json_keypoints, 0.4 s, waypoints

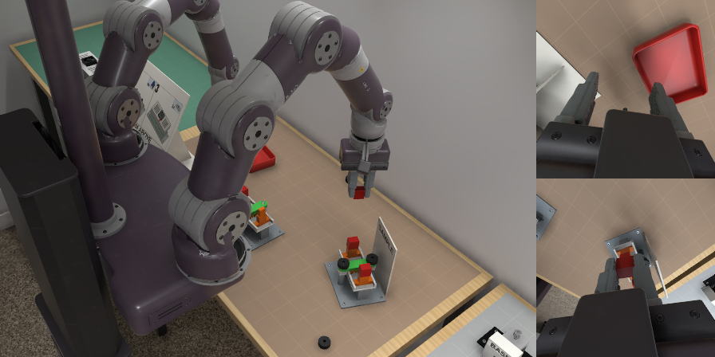R 451 -156 204, 1 -1 -100, 80 -59 1, 22. L 422 321 75, 0 0 -100, 70 -71 0, 68. Base. Camera -259 -756 1001, 47 60 -65, 80 -60 1
{"right": {"points": [450.1, -155.3, 323.9, 434.3, -143.4, 203.6, 468.3, -168.5, 204.1]}, "left": {"points": [421.8, 321.9, 194.8, 452.4, 290.0, 74.9, 390.7, 353.0, 74.8]}, "base": [0.0, 0.0, 0.000]}

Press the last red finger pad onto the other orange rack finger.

{"right": {"points": [348.3, -33.8, 283.6, 338.4, -31.8, 163.6, 358.1, -35.1, 163.6]}, "left": {"points": [421.7, 321.8, 194.9, 452.5, 290.0, 74.9, 390.7, 352.9, 74.8]}}
